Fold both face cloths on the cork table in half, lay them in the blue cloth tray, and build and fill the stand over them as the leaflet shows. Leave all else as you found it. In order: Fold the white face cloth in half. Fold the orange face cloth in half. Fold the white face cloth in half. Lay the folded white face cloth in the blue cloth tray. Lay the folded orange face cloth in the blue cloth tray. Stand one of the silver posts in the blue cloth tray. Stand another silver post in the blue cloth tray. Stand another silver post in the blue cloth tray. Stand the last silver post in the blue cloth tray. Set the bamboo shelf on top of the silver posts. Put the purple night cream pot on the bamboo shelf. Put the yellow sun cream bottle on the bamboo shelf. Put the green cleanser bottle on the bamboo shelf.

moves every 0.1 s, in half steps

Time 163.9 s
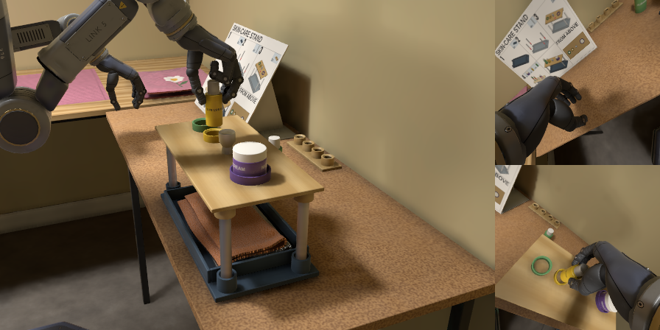C525 R485567475500600499593500537025t515527624i524566625m507567625r490543556l478541551e407567444 L419603577500600500407500464034t515478625i521429625m504428625r487428622l472426609e333562522

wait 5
R499498498
hold
R499498498
hold
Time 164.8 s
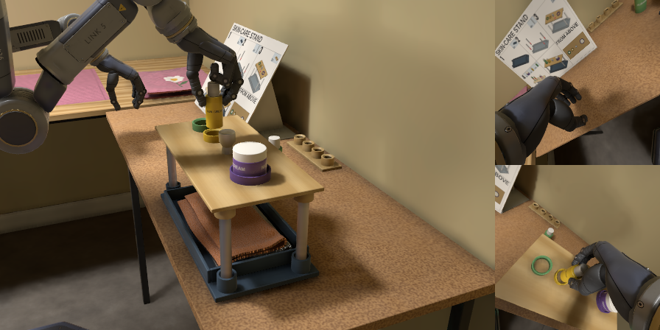C525 R485568475500600499593500537025t515527624i524566625m507567625r490543556l478541551e407567444 L419603577500600500407500464034t515478625i521429625m504428625r487428622l472426609e333562522

hold
R497504499
R497510499
R497518499
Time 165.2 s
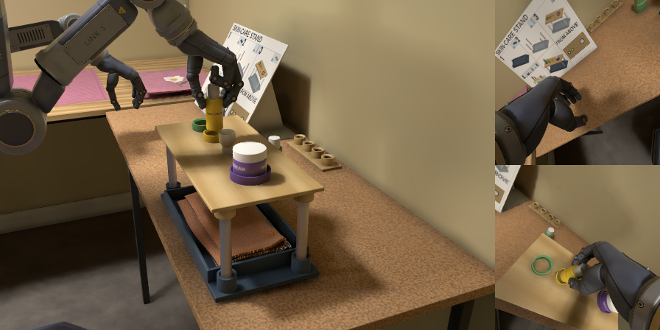C525 R485570475500600499593500537025t515527624i524566625m507567625r490543556l478541551e406567444 L419603577500600500407500464034t515478625i521429625m504428625r487428622l472426609e333562522

R497522499
R497522499
R499520498
R499514498
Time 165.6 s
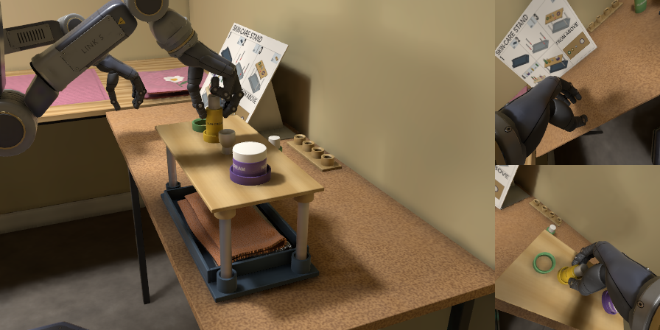C525 R485574475500600499593500537025t515527624i524566625m507567625r490543556l478541551e402568443 L419603577500600500407500464034t515478625i521429625m504428625r487428622l472426609e333562522

hold
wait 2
R498498501t501510498i499495499m500496499
R498496501t500504500i500498500m500498500
Rt500499500i500501500m500501500
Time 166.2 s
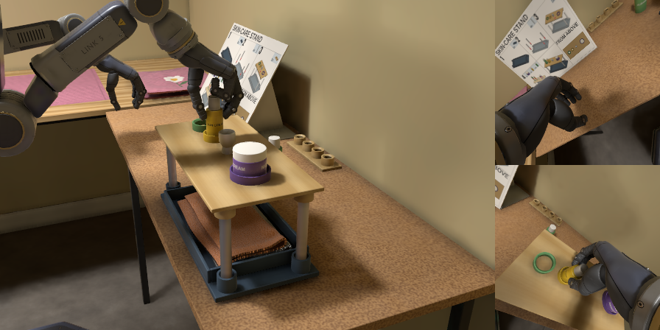C525 R485575475500600499593500537025t515526624i524566625m507567625r490543556l478541551e402568443 L419603577500600500407500464034t515478625i521429625m504428625r487428622l472426609e333562522

R497494499t500498500i500502500m500502500
R497486499t500497500i500503500m500503500
R499474498t500496500i500504500m500504500
R500454500t500489500i500512500m500512500r500498504l500500503
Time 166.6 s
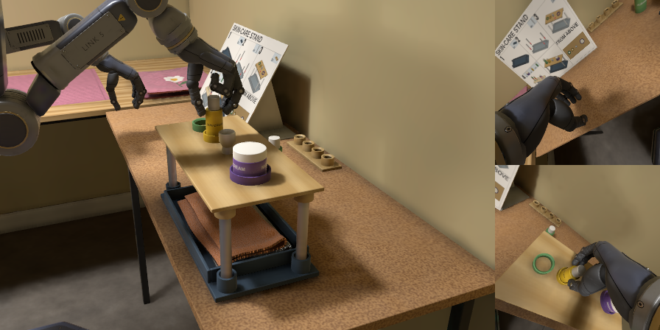C525 R485572475500600499593500537032t515523625i524569625m507570625r490543556l478541551e404568443 L419603577500600500407500464034t515478625i521429625m504428625r487428622l472426609e333562522

R503438505t500483500i500518500m500517500l500499503
R520444530r500498507l501498506
R542462557i499509500r500499504l500499504
R553480575501500502500r500500504l500500503
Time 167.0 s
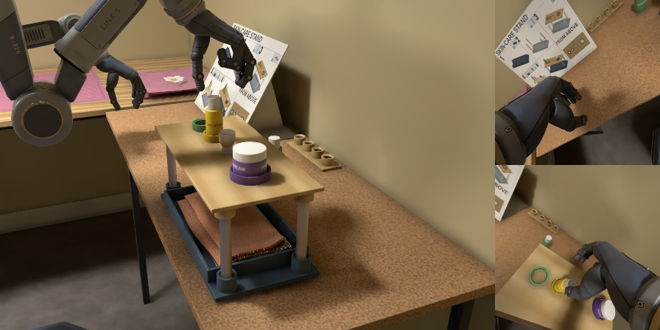C525 R490561481500600499593500537065t515507625i524586625m507586625r490541562l479539556e418565448 L419603576500600500407500464034t515478625i521429625m504428625r487428622l472426609e333562522

R558492579r500500502l500500502
R557498582r500500502
R559500581r500500502
R558512579l501500501
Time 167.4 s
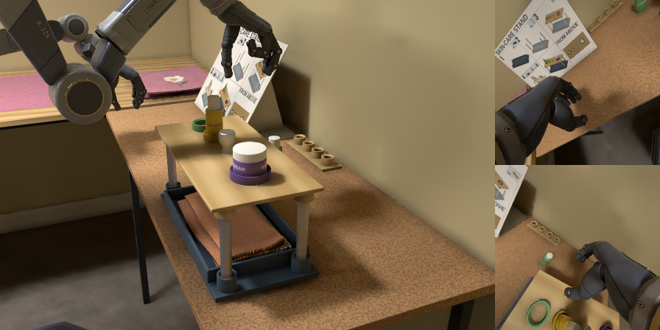C525 R503560499499600499593501537066t515506625i523587626m507587625r490541565l478539558e431558456 L419603577500600500407500464034t515478625i521429625m504428625r487428622l472426609e333562522

R553528575503502498500r500499501
R542556561r500499501
R531580542l500500501
R518596526
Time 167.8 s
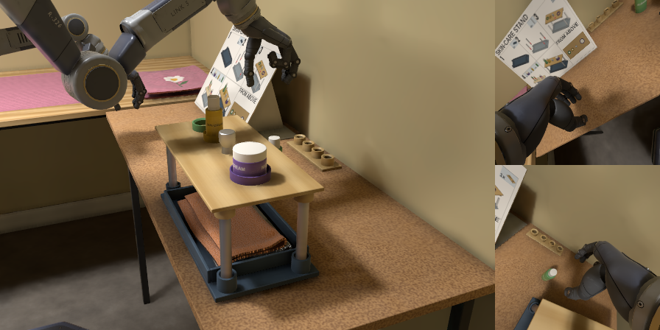C525 R513571513499600500593501536066t515506625i523587626m507587625r490540566l479539559e434555460 L419603577500600500407500464034t515478625i521429625m504428625r487428622l472426609e333562522

R512600516
R510594513
R507584512
R505564509
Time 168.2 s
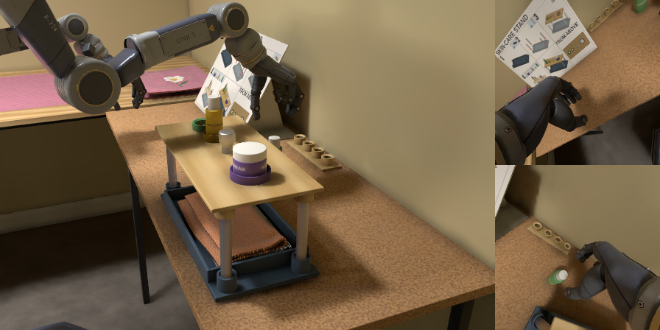C525 R515591517499600500593500536066t515506625i523587626m507587625r490540566l479539560e431557460 L419603577500600500407500464034t515478625i521429625m504428625r487428622l472426609e333562522

R503542505
R501520502
hold
hold
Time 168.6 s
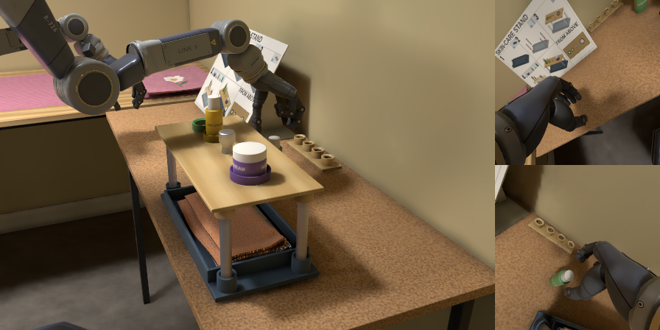C525 R516597518500600501593500536066t515506625i523587626m507587625r490540566l479539560e431557460 L419603577500600500407500464034t515478625i521429625m504428625r487428622l472426609e333562522

R496518498t500503500i500496500m500496500
R497538499t500504500m500495500
R496550500i500496500
R496550500499500498500t500504500i500496500m500496500
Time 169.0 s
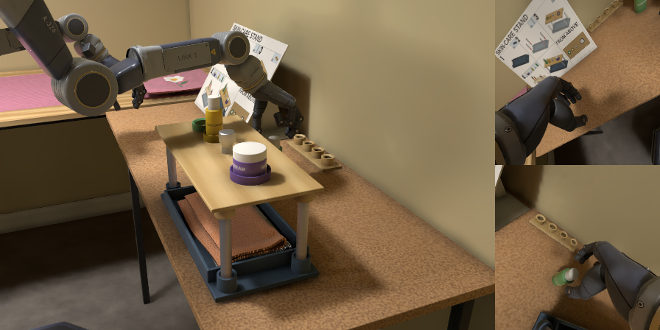C525 R516604518500600501593500536059t515509625i523583626m507583625r490540566l479539560e430558459 L419603577500600500407500464034t515478625i521429625m504428625r487428622l472426609e333562522

R496546500t500503500
R496536500t500504500
R496518500i500498500m500498500
R497504499i500499500m499500500
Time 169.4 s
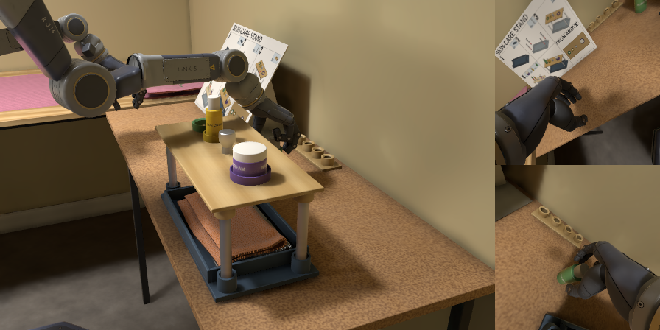C525 R515612518500600500593500536053t515513625i523580626m507580625r490540566l479539560e429558459 L419603577500600500407500464034t515478625i521429625m504428625r487428622l472426609e333562522

hold
Rm500501500
Rt500503500i500496500m500496500
Rt500504500i500495500m500495500
Rt500505500i500495500m500495500
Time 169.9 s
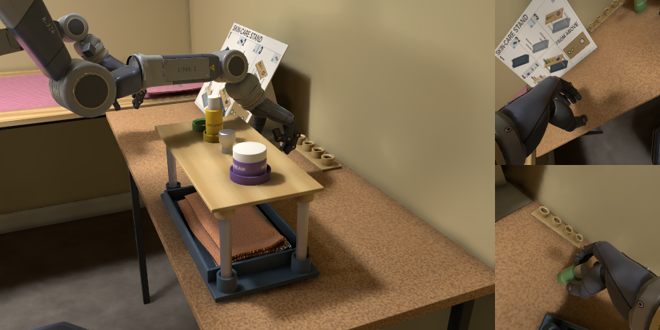C525 R515612518500600500593500536045t515516625i523576626m506576625r490540566l479539560e429558459 L419603577500600500407500464034t515478625i521429625m504428625r487428622l472426609e333562522

Rt500505500i500495500m500495500
Rt500505500i500495500m500495500
Rt500505500i500495500m500495500
Rt500505500i500494500m500495500
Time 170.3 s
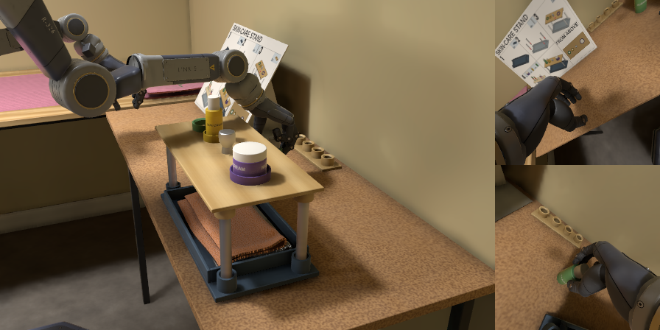C525 R515612518500600500593500536035t515521625i523570626m506571625r490540566l479539560e429558459 L419603577500600500407500464034t515478625i521429625m504428625r487428622l472426609e333562522

Rt500505500i500494500m500495500
Rt499500500i500494500m501500500
Rt500505499i500498499m500498499
Rt501512497i500497498m500496498r500501498l500500498
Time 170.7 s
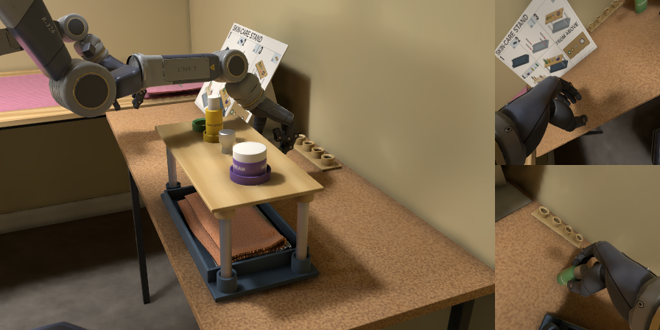C525 R515612518500600500593500536033t515521625i524567626m506570625r490540566l479539560e429558459 L419603577500600500407500464034t515478625i521429625m504428625r487428622l472426609e333562522

Rt502516496i499496498m500494498r500500497
R499496498t501512497i499496499m500495498l501500497
R498482501t501511498i499494499m500494498r500500497
R497462499500498500500r500500497l501501498
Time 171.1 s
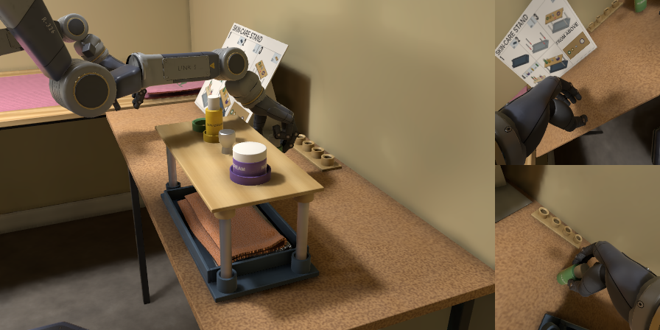C525 R515610518500600500593500536031t516523624i524568625m506570625r490540562l479539557e429558459 L419603577500600500407500464034t515478625i521429625m504428625r487428622l472426609e333562522

R492438495m500493498l500500498
R485420488500498500500t501512497r500500497l500500498
R479406485500496500500t501514497i499493499m499493498l500500498
R477400481498494501500t501515497m499492498r500500497l500501498
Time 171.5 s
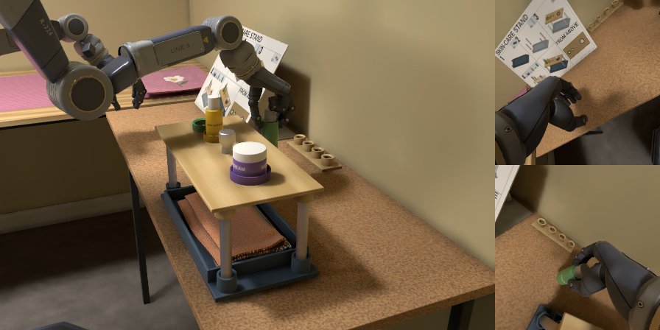C525 R512592516501600500592499539030t516523624i524568626m506570625r491540559l479540554e428559458 L419603577500600500407500464034t515478625i521429625m504428625r487428622l472426609e333562522

R476398480i499493498l500501498
R475396478501496502500r499501498l500501498
R472398477501494502500l500501498
R465402474500492500500
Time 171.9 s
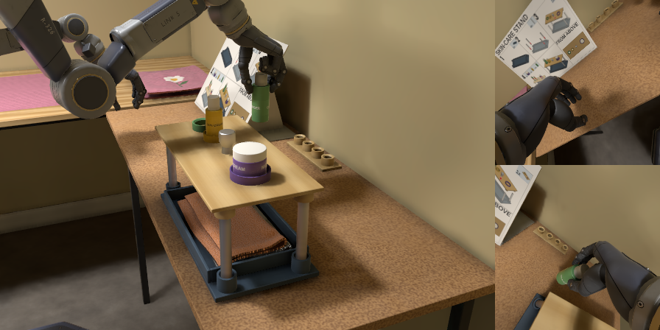C525 R506570512500600500590500543030t515523625i524567625m506569625r490541557l478541552e430558458 L419603577500600499407500464034t515478625i521429625m504428625r487428622l472426609e333562522

R451418462498490501500r500501499
R436440450498488501500
R424466441500484500500
R416486436501482502500r500502499
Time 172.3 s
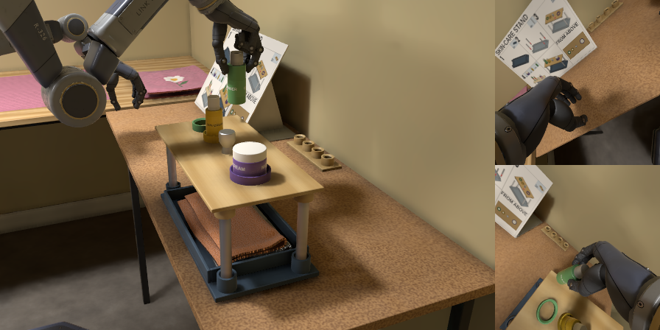C525 R492559501501600500586499552030t515523625i524567625m506569625r490542557l478542551e426561455 L419603577500600499407500464034t515478625i521429625m504428625r487428622l472426609e333562522

R421498436499484503500
R428502443498486501500
R450514460498490501500
R473522479499494503500
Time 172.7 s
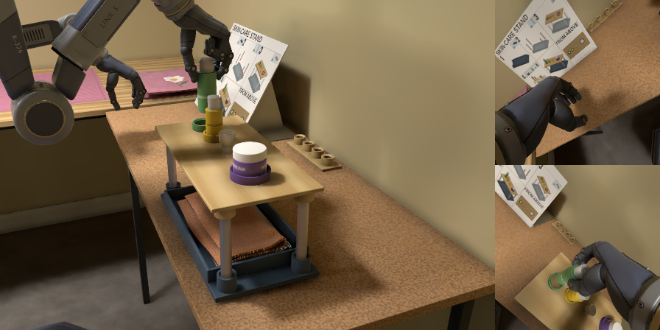C525 R480560491501600500581499559030t515523625i524567625m506569625r490543556l478542551e415565448 L419603577500600500407500464034t515478625i521429625m504428625r487428622l472426609e333562522

R488516491
hold
hold
hold
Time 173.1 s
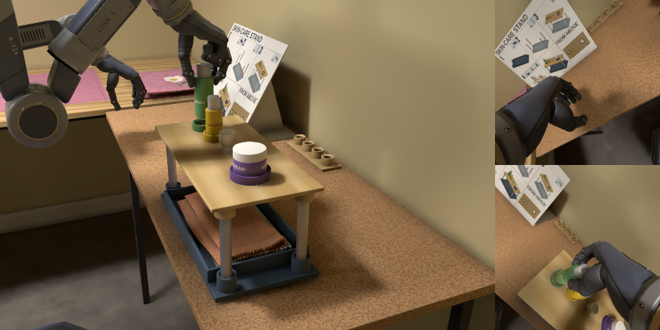C525 R479563490500600500580500560030t515523625i524567625m506569625r490543556l478542551e413566447 L419603577500600500407500464034t515478625i521429625m504428625r487428622l472426609e333562522

R496506500
R493514504
R495520503
R496522500
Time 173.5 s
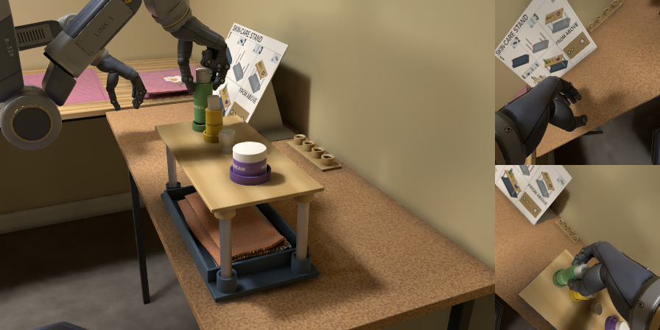C525 R478566491500600500580500560030t515523625i524567625m506569625r490543556l478542551e410567446 L419603577500600500407500464034t515478625i521429625m504428625r487428622l472426609e333562522

R497522499
R499520498
R499512498
hold
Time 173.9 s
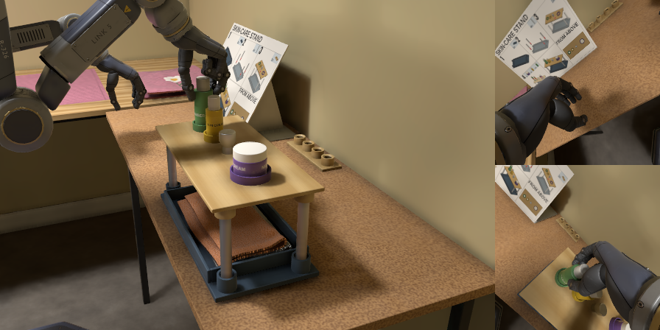C525 R478570491500600500580500560030t515523625i524567625m506569625r490543556l478542551e407567445 L419603577500600500407500464034t515478625i521429625m504428625r487428622l472426609e333562522

hold
Rt501508499i500497500m500496499
R497498499t500501500i500500501m500499500
R497496499t500499500i500502500m500502500
R499494498t500498500i500503500m500503500
R499480498t500497499i500504499m500504499
